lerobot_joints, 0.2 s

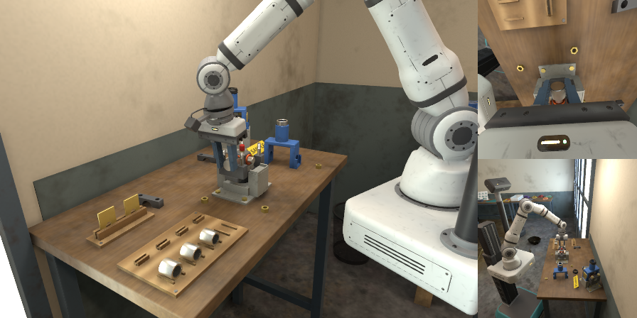R joints -51 26 107 -11 53 -54, 392 360 103, 7 -16 -98, 92 38 0, 29. Torso joints 484. Base. Camera -253 770 407, 77 -53 -36, -57 -82 -2
{"j1.pos": -51.4, "j2.pos": 26.2, "j3.pos": 106.6, "j4.pos": -11.2, "j5.pos": 52.7, "j6.pos": -53.8, "grip.pos": 26, "t1.pos": 484.4, "forward.pos": 0.0, "left.pos": 0.0, "turn_left.pos": 0.0}

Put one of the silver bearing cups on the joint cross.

{"j1.pos": -51.0, "j2.pos": 26.2, "j3.pos": 106.9, "j4.pos": -11.4, "j5.pos": 52.4, "j6.pos": -54.0, "grip.pos": 0, "t1.pos": 484.4, "forward.pos": 0.1, "left.pos": 0.0, "turn_left.pos": 0.0}
